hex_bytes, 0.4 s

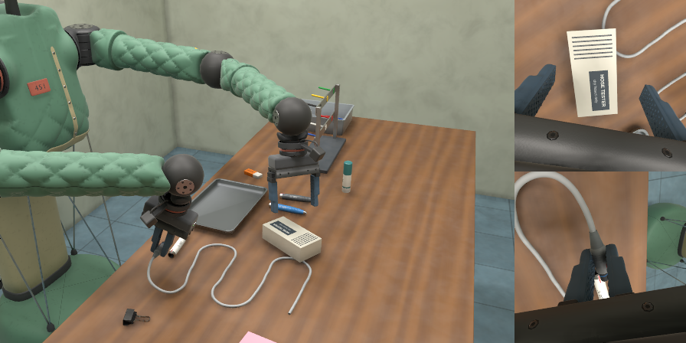R -228 665 939, -33 94 9, -90 -34 25, 14. L 83 604 1029, 3 97 -24, -92 -6 -38, 95. Camera 1530, 0 45 89, 100 1 0

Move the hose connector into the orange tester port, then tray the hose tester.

8057FC804800800800FF291276A9D78B27874DE234
